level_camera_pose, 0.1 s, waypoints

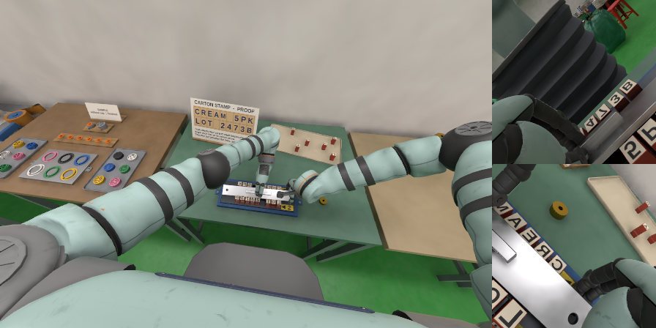R 168 592 277, -5 98 -21, 12 21 97, 29, tips 13 18 104, 20 60 105, 5 59 105. L 48 578 298, -5 97 -22, 13 23 97, 3, tips 14 -40 101, 18 -56 106, 6 -55 107. Base. Head 8 52. Camera 631, 0 80 59, 100 0 0
R542648319495598479512521597029t500500500i500500500m500500500 L512645325495597478513523597003t500500500i500500500m500500500 B500500500 E500500

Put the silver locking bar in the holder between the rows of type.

R542649320495598479512521597035t500497501i500503500m500504500 L512646325494597477513523596000t502481489i499521492m499519490 E499500
